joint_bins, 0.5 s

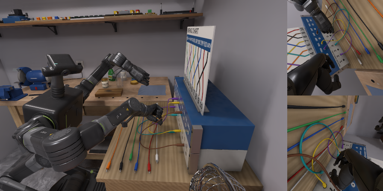R joints 123 33 -101 101 68 -37 -26, 640 -24 60, 81 -6 -58, -1 99 -11, 7, tips 17 31 107, 18 63 108, 7 43 74, -10 40 66, -21 39 59. L joints 151 48 -103 113 81 -77 -16, 542 228 196, 56 61 -56, -55 78 30, 12, tips 17 -28 106, 17 -66 108, 7 -44 74, -10 -40 66, -21 -39 60. Torso joints 136. Base. Camera 612 -694 513, -9 91 -41, 100 8 -4

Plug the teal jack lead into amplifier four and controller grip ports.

120 170 128 161 139 151 107 18 128 128 128 128 128 128 128 128 128 128 128 128 128 128 128 128 128 128 128 128 128 128 32 128 128 128 128 128 128 128 128 128 128 128 128 128 128 128 128 128 128 128
